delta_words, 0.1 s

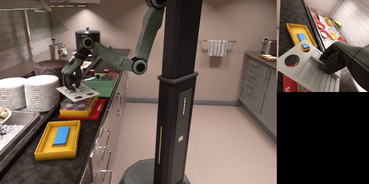R -352 442 1153, 5 100 4, -74 7 -67, 3, tips 20 45 148, 31 68 149, 8 67 150, -13 52 67. Base. Camera 1510, 1 37 93, 100 -2 0

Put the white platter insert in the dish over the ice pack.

R left 4 down 4 near 55 cw 6 close 3t501513496i499494498m499493497r500500500 B500500500
